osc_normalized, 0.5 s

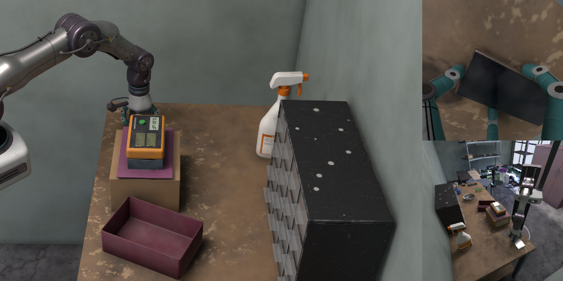R 532 -14 12, 0 0 -100, 71 70 0, 77, tips 0 -44 123, 40 23 123, -39 23 123. Camera -407 -1090 1056, 61 51 -61, 68 -73 6

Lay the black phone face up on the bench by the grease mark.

[-0.002, 0.001, 0.047, 0.000, 0.000, 0.000, -0.57, 0.000, -0.174, 0.013, 0.241, 0.093, 0.032, -0.236, 0.113, 0.039]
